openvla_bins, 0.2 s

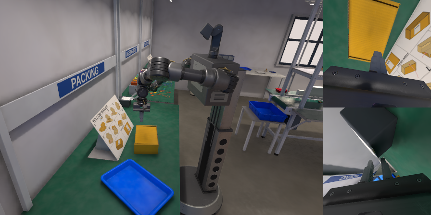R -287 -101 1802, -64 55 -54, 43 83 34, 21. L -138 83 1210, -7 90 42, -99 -3 -11, 0. Base. Camera 774, 8 -90 -42

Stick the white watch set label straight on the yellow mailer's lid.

128 128 128 128 128 128 37 128 128 128 128 128 128 1 128 128 128
